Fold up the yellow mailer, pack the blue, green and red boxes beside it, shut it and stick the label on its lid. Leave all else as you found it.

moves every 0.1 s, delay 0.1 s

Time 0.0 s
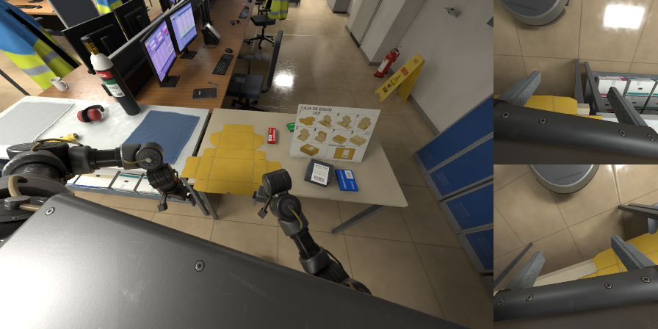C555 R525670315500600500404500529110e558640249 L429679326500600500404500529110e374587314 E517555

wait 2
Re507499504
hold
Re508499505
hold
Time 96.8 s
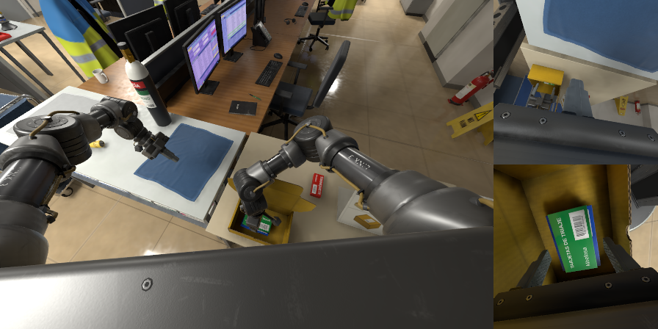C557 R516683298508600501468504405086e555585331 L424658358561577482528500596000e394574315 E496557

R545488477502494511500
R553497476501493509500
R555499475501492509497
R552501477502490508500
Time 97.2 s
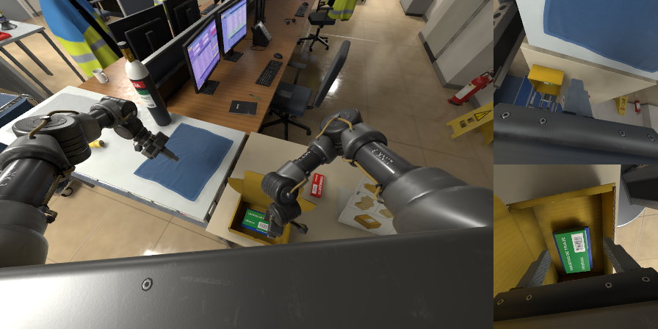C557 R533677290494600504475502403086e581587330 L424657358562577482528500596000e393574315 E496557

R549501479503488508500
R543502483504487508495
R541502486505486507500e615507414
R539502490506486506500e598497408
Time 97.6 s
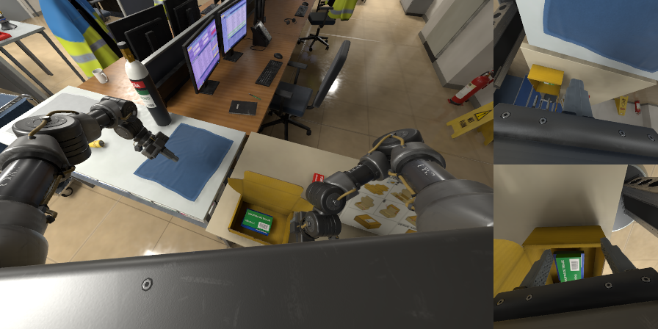C557 R549678282484599505488504401078e612592316 L424657358562577482528500596000e393574315 E496557

R542502496506483505500e580483413
R546502505507479504500e562469428
R547503519508475502500
R545503532508473501497
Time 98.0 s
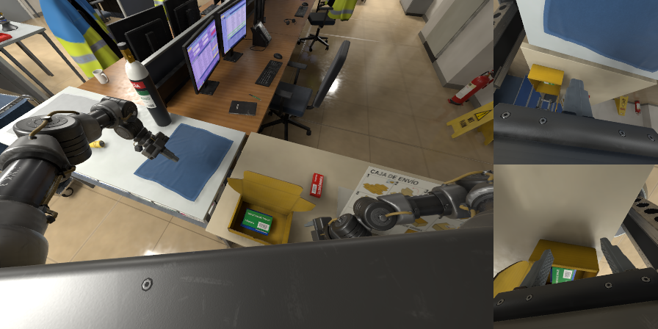C557 R566679281477597508511511401078e643587285 L424657358561577482528500596000e393574316 E496557

R539503543506472497500
R532501549504472493500
R524499554503472490500
R518498557502472488500
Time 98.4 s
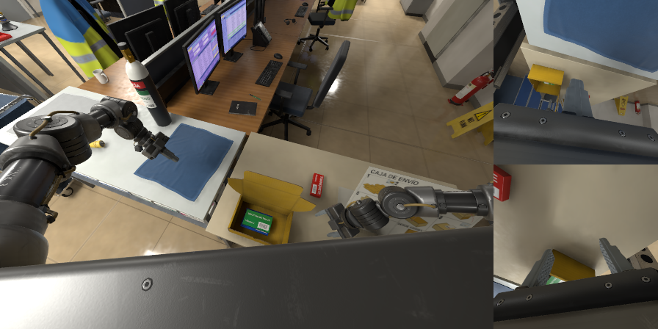C557 R582680295477597508546518413075e650576280 L424658358561577482528500596000e393574316 E496557

R515497560501473488500e478496543
R512496561501476490500e476494543
R511496561500480491500
R511496560499482492500
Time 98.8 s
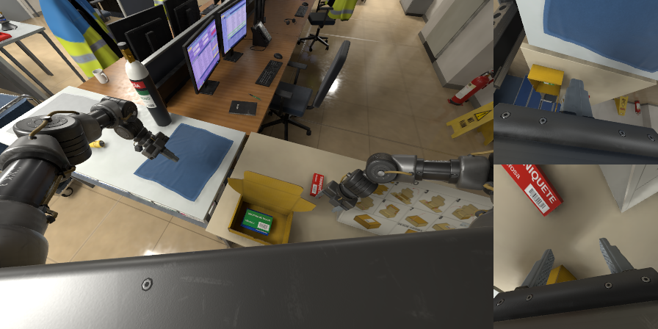C557 R589679318488599503576511436075e643574294 L424658358561577482528500596000e393574315 E496557

R510495560499483493500
R510495560499483493500
R507496547500487494500
R503498524
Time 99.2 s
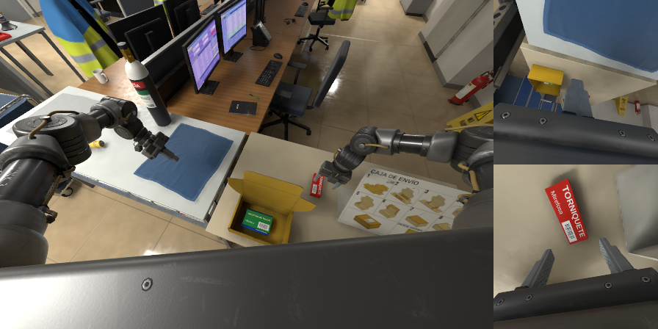C557 R593677344498600500591502458075e630572311 L424657358561577482528500596000e393574315 E496557

hold
R501500498500500500500
hold
hold
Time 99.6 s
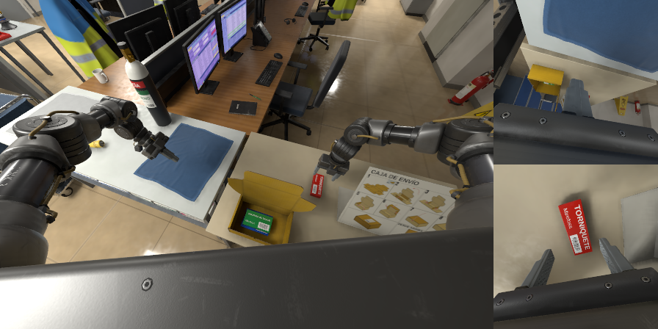C557 R594677347500600500592500461075e629572312 L424657358561577482528500596000e393574316 E496557

R500522500500499500500
R501543501500498500500
R502554499500497500500
R502549500e481527504
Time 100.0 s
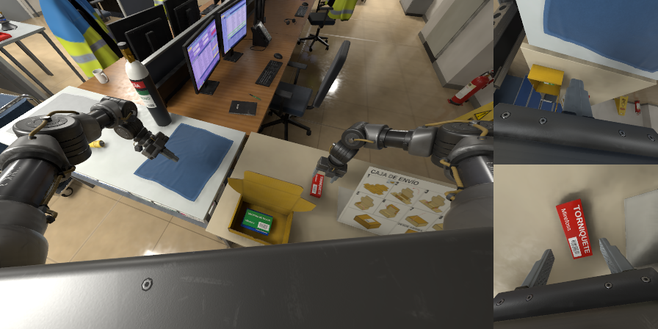C557 R595684347500600500593500462075e627577312 L424657358561577482528500596000e393574316 E496557

R501540499501498500500
R500529500
R500516500
R500506500
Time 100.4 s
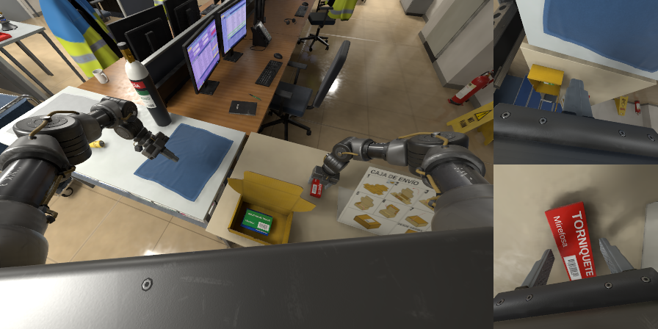C557 R595702347500600500594500465075e619587313 L424658358561577482528500596000e393574315 E496557

hold
R500500499500500500460
R500500500500500500460
R500500500500500500460
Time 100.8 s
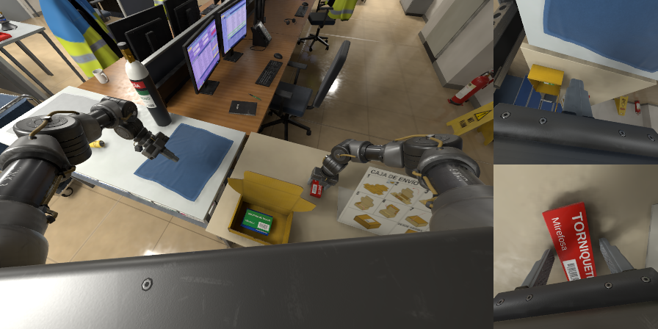C557 R595703347500600500594500465071e619587313 L424658358561577482528500596000e393574315 E496557

R500499500500500500460
R500499500500500500460
R500499500500500500490
R500500500500500500490
